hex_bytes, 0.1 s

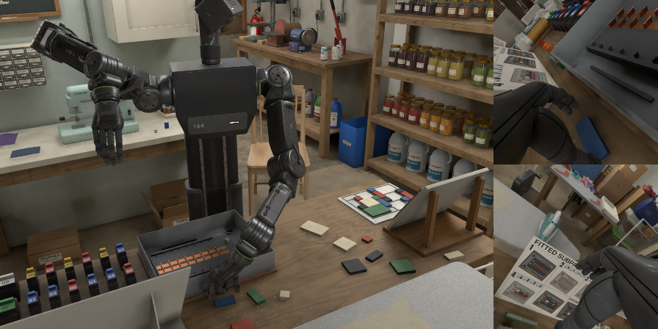R -309 376 943, 0 100 0, 22 0 -98, 81, tips 13 -10 103, 18 89 104, 3 90 105, -11 90 102, -24 88 86. L -90 802 953, 0 100 1, 96 0 28, 68, tips 13 1 105, 20 -80 105, 5 -80 105, -8 -34 55, -18 -33 50. Base. Camera 837, -1 41 91, 100 3 0

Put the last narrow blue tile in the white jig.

8008008008008008000008008008008008008008008008008008008008008008007F880583780080080028E800800800800800800800800800800800800800800800800800800
